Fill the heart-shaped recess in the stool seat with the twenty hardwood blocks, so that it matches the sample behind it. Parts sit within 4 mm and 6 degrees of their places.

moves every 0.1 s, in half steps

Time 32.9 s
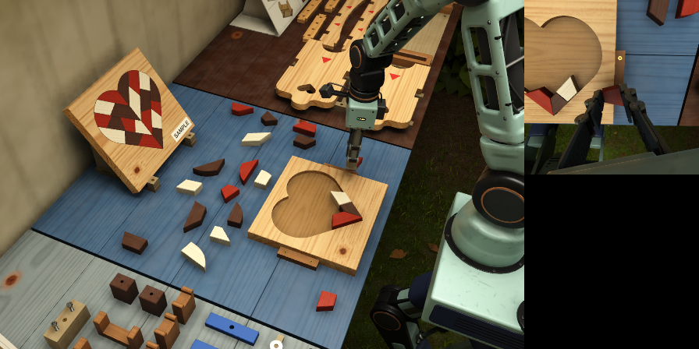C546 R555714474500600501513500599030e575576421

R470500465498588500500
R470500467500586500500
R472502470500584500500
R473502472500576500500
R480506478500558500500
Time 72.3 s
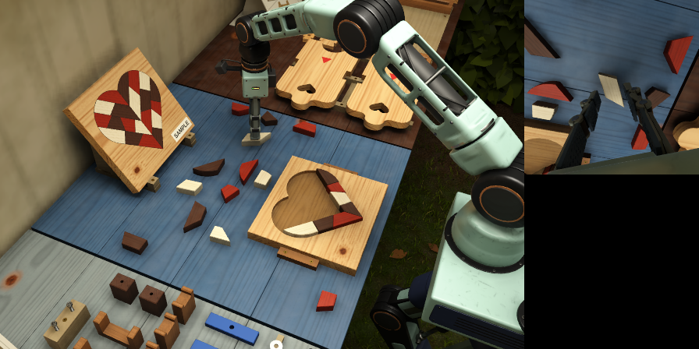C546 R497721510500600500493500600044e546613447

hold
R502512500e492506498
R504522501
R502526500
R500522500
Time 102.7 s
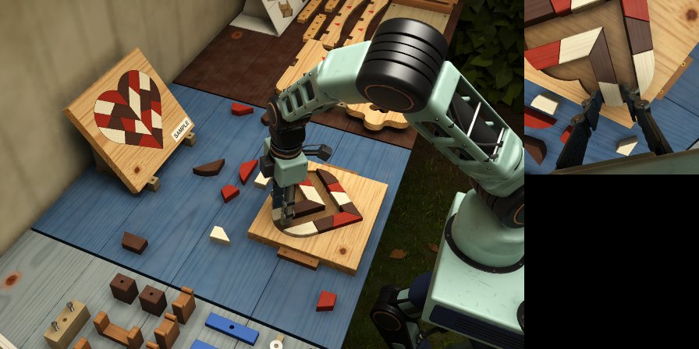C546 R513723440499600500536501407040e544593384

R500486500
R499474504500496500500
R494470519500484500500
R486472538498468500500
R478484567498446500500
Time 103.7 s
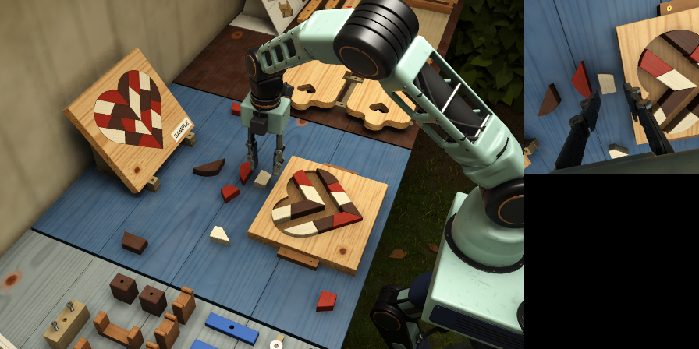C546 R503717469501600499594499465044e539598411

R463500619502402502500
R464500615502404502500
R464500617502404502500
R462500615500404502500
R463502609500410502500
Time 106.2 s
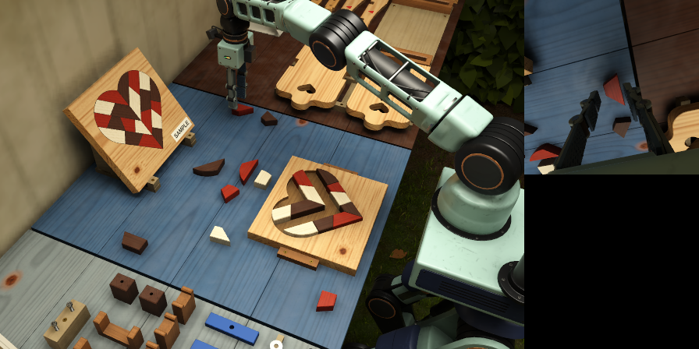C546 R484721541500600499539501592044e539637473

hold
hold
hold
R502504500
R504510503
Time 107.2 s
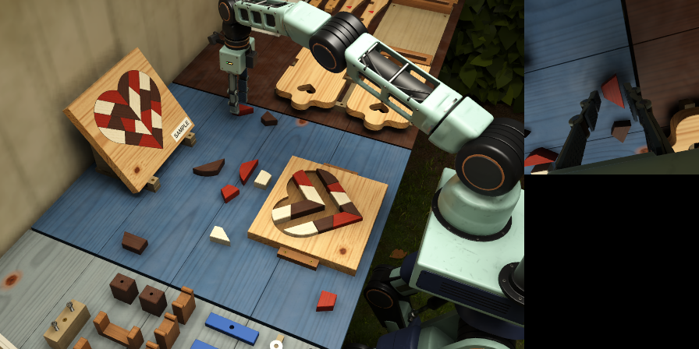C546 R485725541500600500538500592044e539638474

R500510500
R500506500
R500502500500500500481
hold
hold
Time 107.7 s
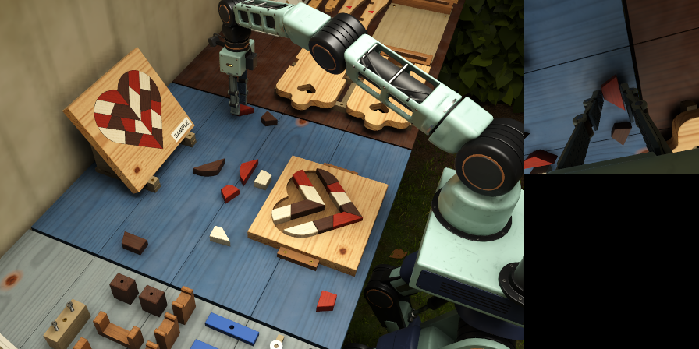C546 R485727541500600500538500592031e538639474

hold
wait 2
R500498500500500500493
R502488500500500500504
R503474496500502500500
R510464482500506500500
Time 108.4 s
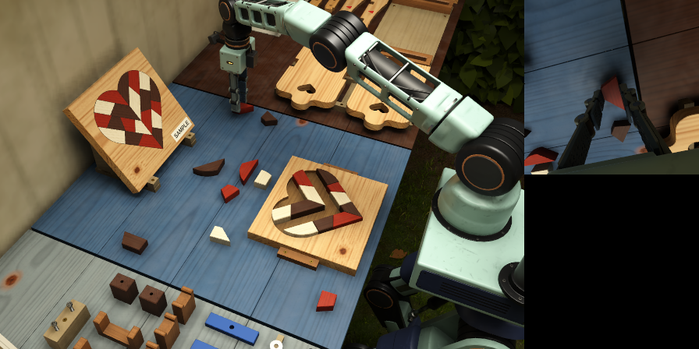C546 R485724541500600500539500592030e539637473

R520460463500508500500
R537462438500514500500
R550464418500520498500
R559472402500524498500
R565480391498526498500
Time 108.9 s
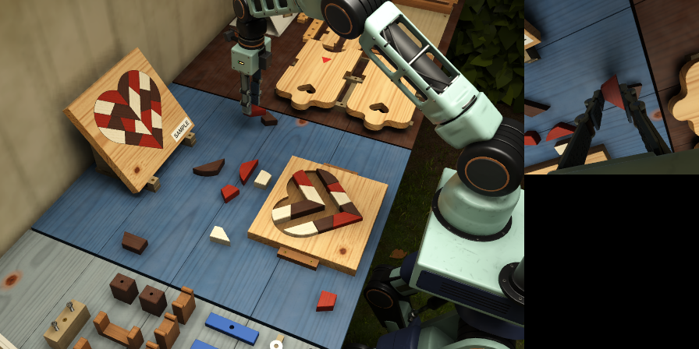C546 R494715526499600501550500587030e542608457

R571490386496528497500
R569496386496528497500
R569500386498530498500e530436423
R568500387498528498500
R569500386498528498500
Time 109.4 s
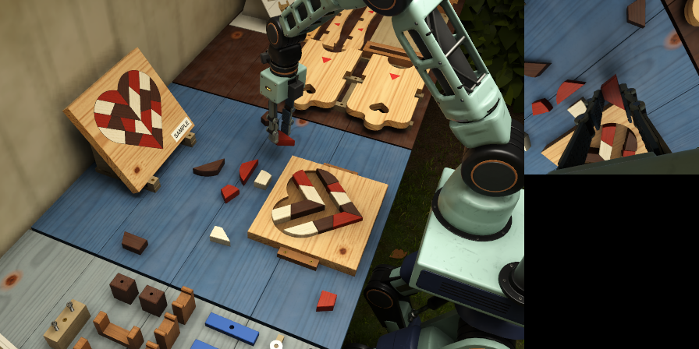C546 R514713492498600501573501569030e552586436

R568500389496528497500
R568500387496528497500
R569502386498528498500
R567500391498528498500
R561500400498526498500
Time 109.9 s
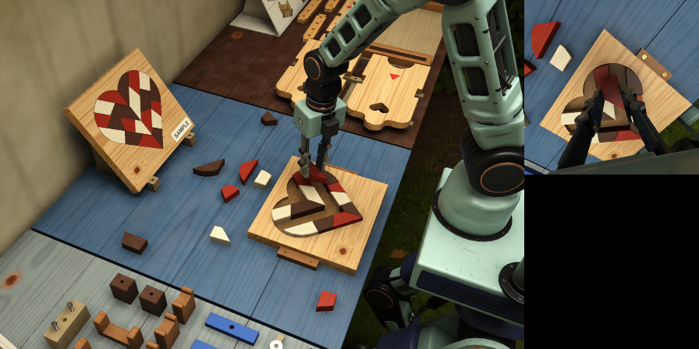C546 R533713462499600501588501547030e569574420

R546506424498520498500
R532512445498514498500
R516512471
R506510489498502500500
R502506498
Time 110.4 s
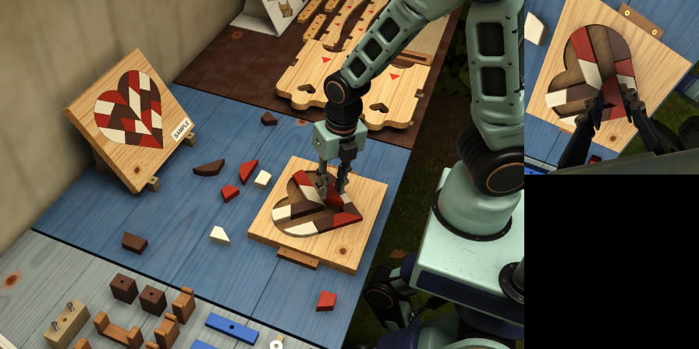C546 R541716449499600500593500537030e575572416

hold
hold
R500500500
R500504500
R502510500
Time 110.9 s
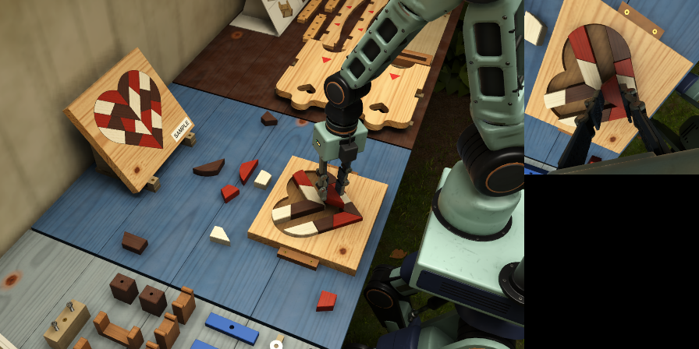C546 R541716449499600500593501537030e574572417

R502512500
R500510500
R500508500
R500510500
R502512498
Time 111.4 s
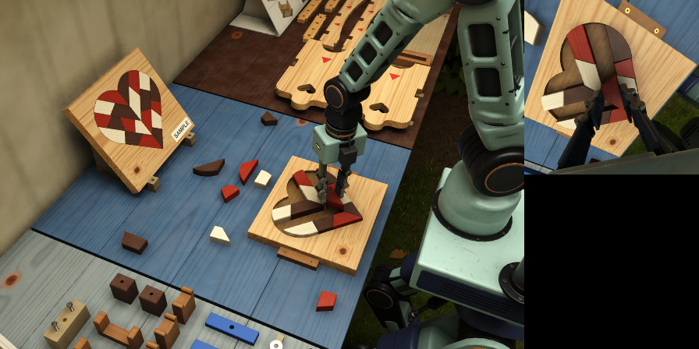C546 R541719449499600500593501537031e572573417

R502512498
R502512498
R500500500500500500500
R502498498
hold
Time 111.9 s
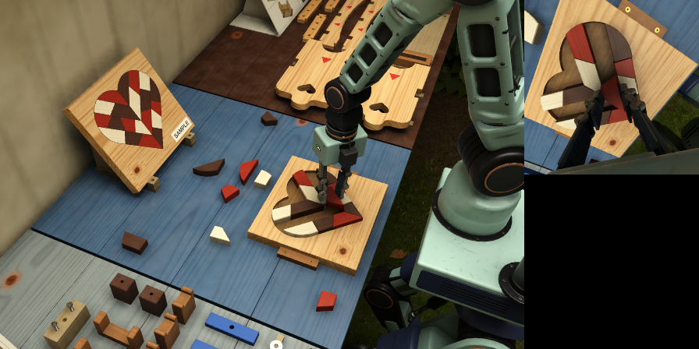C546 R541719449499600500593501537031e572573417

hold
hold
hold
R502496500
R502492500
R500488500
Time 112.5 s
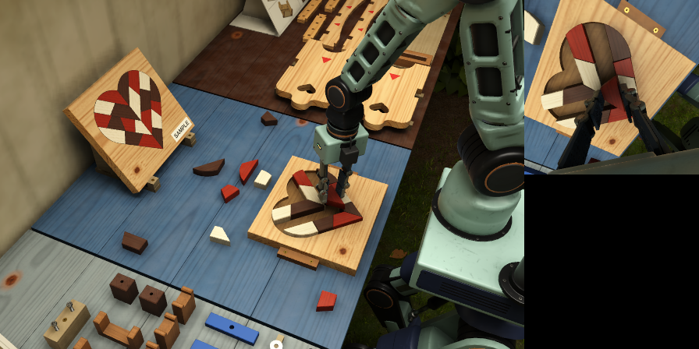C546 R541718449499600500593501537031e573572417

R500486500
R500490502500502498500
R499496506500504498500
hold
hold
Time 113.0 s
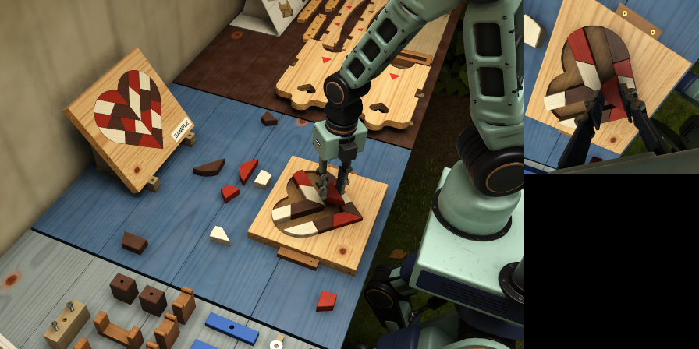C546 R541716450500600500594500535031e574572416

hold
R500498500496502499500
R500498502490502498500
R499498504484504497500
R498496502483504494500
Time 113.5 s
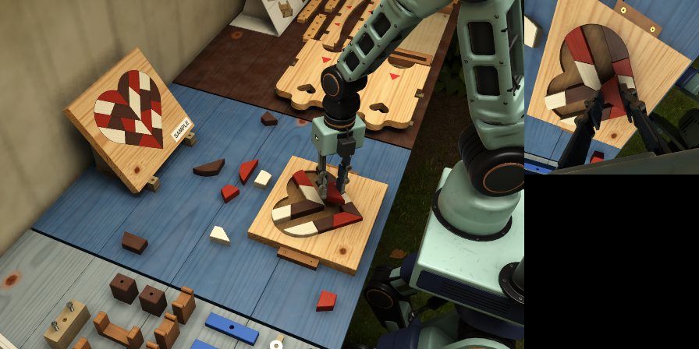C546 R541716450501600494594501533031e572573419

R498496502485504495500
R498498502488504498500
R500500502494502499500
hold
hold
R500502500
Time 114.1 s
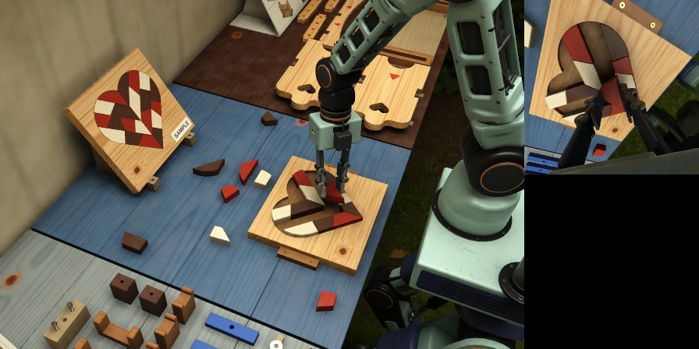C546 R541715451504599485595501531031e569574421

R500506500
R502510500
R502512500
R500512500
R500510498
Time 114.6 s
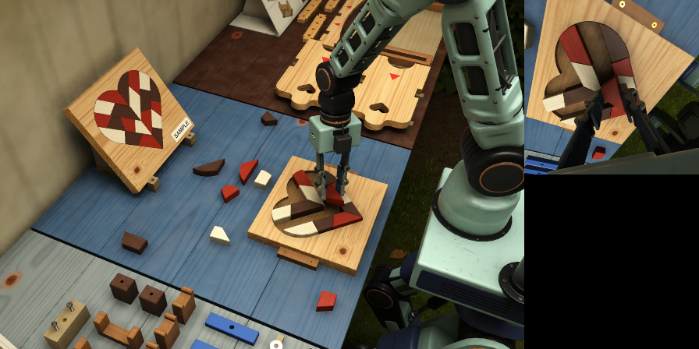C546 R541718451504599485595501531031e566575422

R501508494
R504508493
R504508493
R503508495
R501508496
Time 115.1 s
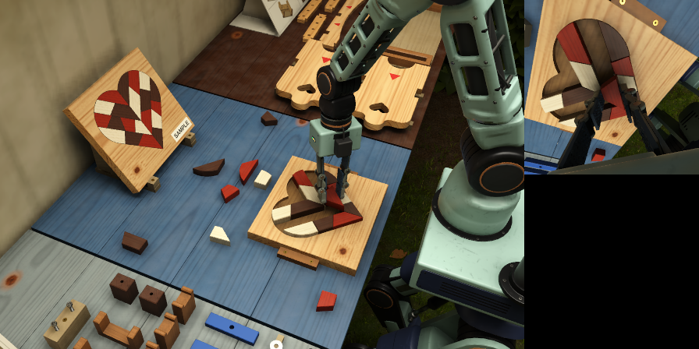C546 R541719450504599486595501531031e566575422

R501510496
R500500500500500500500
hold
hold
R500500498
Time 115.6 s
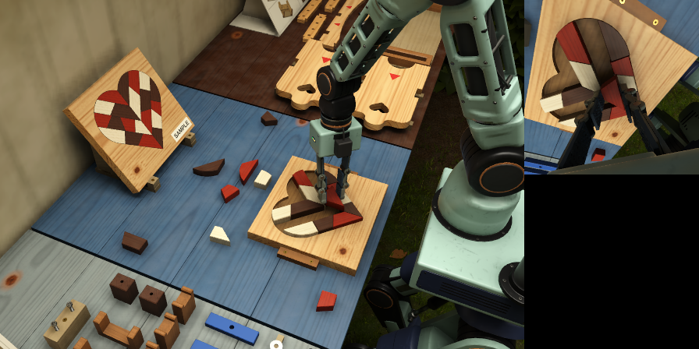C546 R541719450504599486595501531031e566576422

hold
R500500500
hold
R500498500
R500496498
R500492498
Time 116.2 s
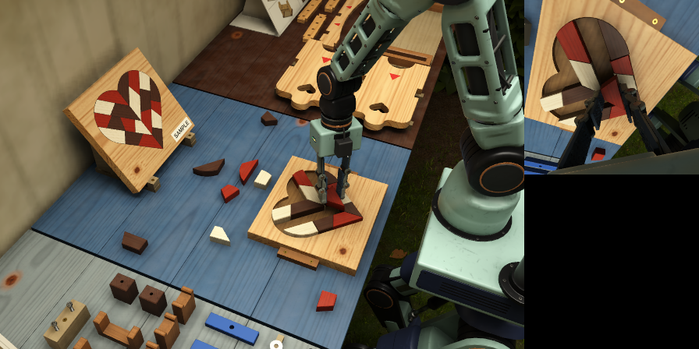C546 R541719449504599486595501531031e567575422

R500488500
R500490502498500500500
R500496502496500497500
R499500506493498496500
R496500509487498495500
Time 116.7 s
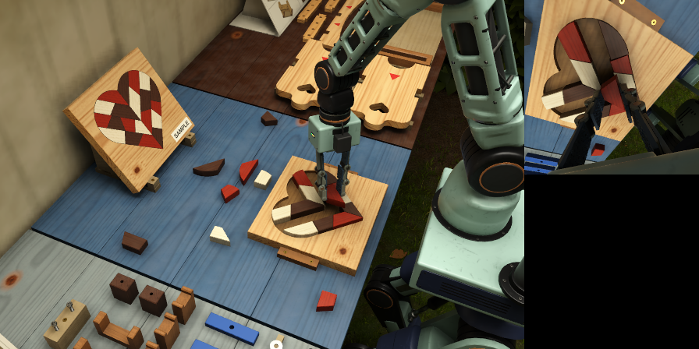C546 R541717450505598483595500532031e567575422

R496500511485498495500
R496500509487498495500
R499500506490498498500
R500500502
hold
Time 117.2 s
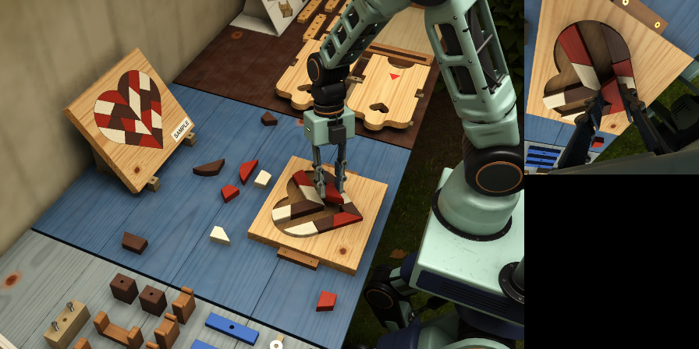C546 R540717452509596473594501533031e561579427

hold
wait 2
R500498500
R500494500
R500482500
R500474502
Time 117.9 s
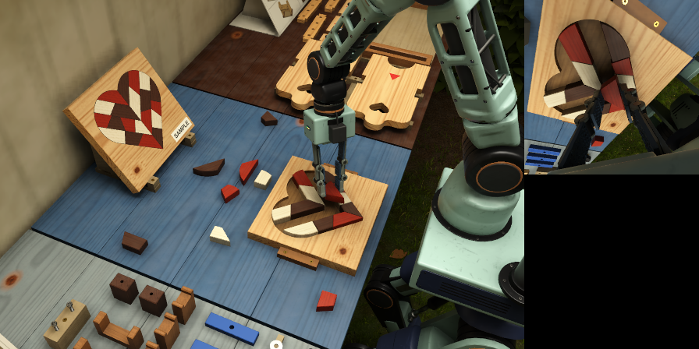C546 R540715452509596474594501533031e563578426

R500480502500500498500
R501492504
R508500520
R518500541
R529500569
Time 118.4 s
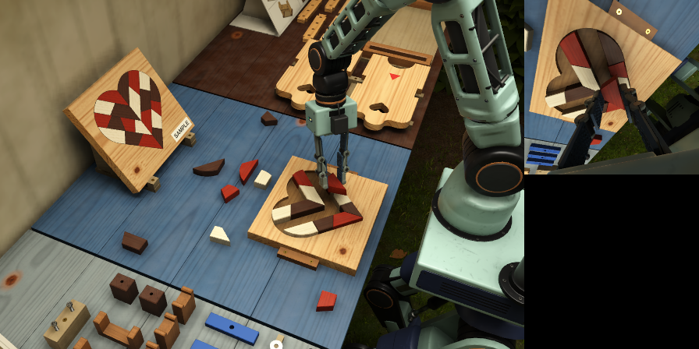C546 R541713455509596474594500533031e564577427

R539500596
R546502612
R549502616
R549500616
R545502607
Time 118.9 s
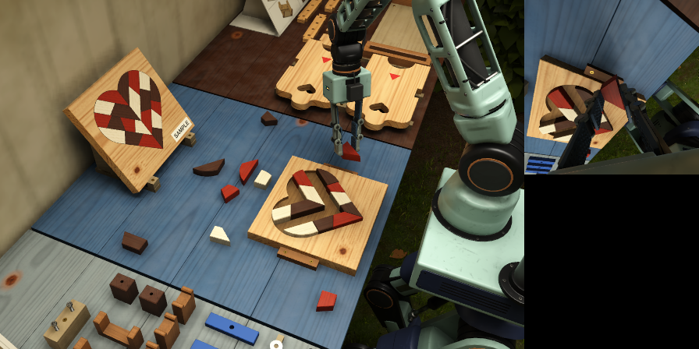C546 R554712486509596473594500533031e560584443

R534514581e483534552
R520530551
R509544526
R504550511
R500544500
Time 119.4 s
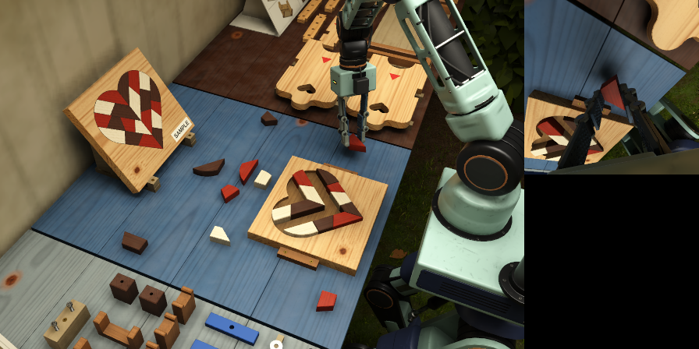C546 R559721499510596473594500533031e556592455

R500532498
R500516500
hold
R500500500
hold
hold
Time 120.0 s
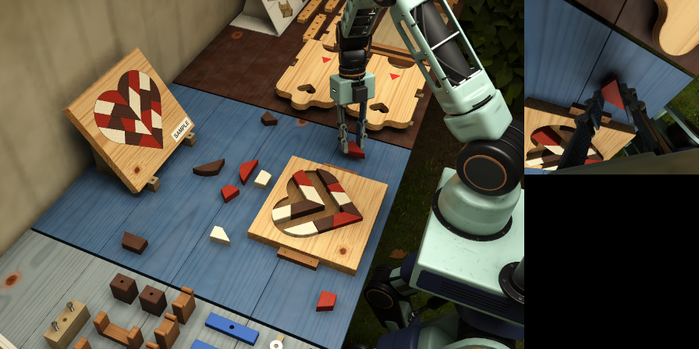C546 R560726499510596474594500533031e555594457

R500504500
R500506500
R500508500
R500508500
R500506500
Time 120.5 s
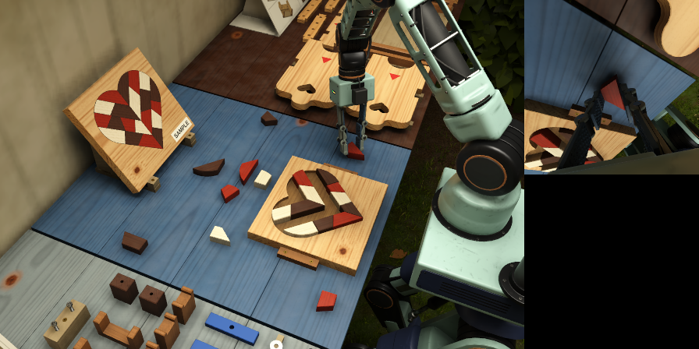C546 R560727499509596474594500533031e554595457

R500500500
hold
hold
hold
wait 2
R500500500500500500510
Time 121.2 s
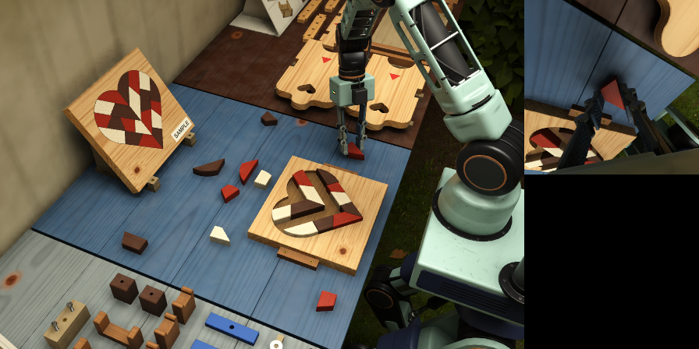C546 R560727499510596474594500533031e554595457

R500500500500500500509
hold
hold
R500498500500500500504
R500492500502500500500
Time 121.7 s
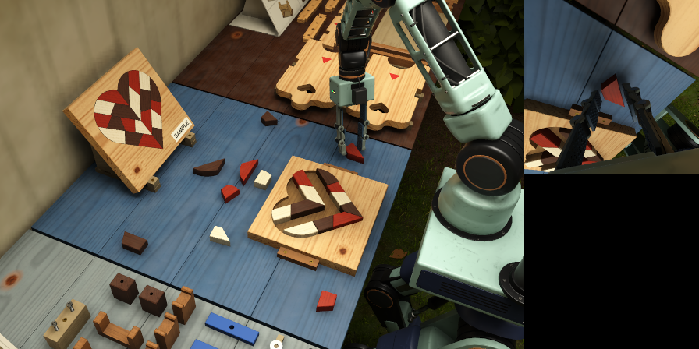C546 R560727499510596474594500533044e555595457

R500486500507500504500
R500478502521500508500
R500474502531500510500
R500476500532500511500
R500484502527500510500
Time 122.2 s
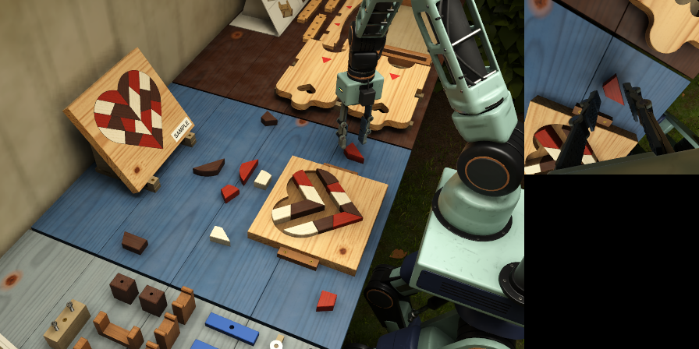C546 R559721499501600496594500533044e562584447

R500492502515500505500
hold
hold
hold
R500490500
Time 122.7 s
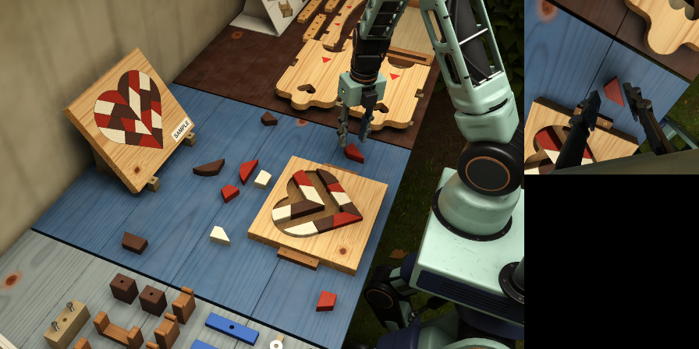C546 R559720499500600500594500533044e564582444

R499480496
R494476480
R489482463
R480488437500498500500
R473496413
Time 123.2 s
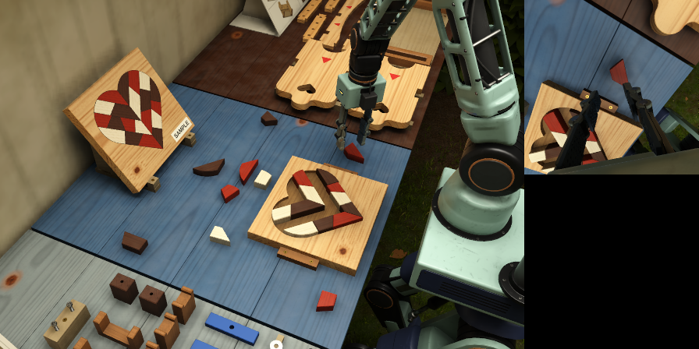C546 R556715489500600500594500534044e568577436

R470500398500496500500
R467500391
R469498393498498500500
R472500406498498500500
R478504428
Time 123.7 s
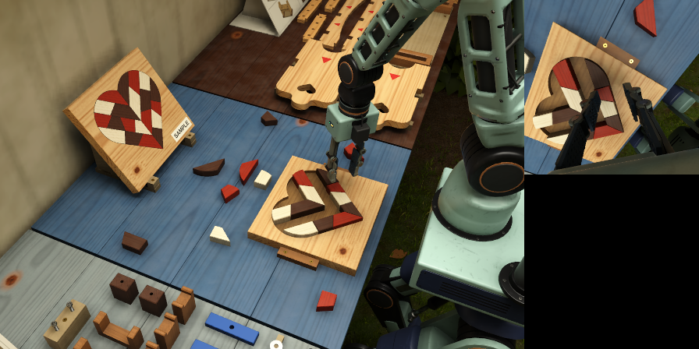C546 R548716461500600501593500536044e574572422

R485508452498498502500
R493508474
R496506491
R498504500
hold
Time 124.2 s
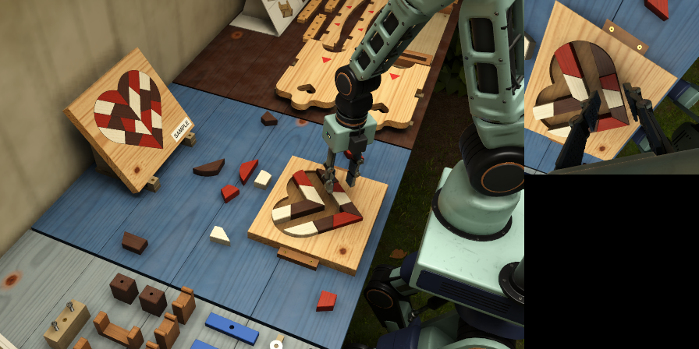C546 R547717457499600500593501537044e574572420

hold
hold
hold
R500504498
R500510498
R500512500
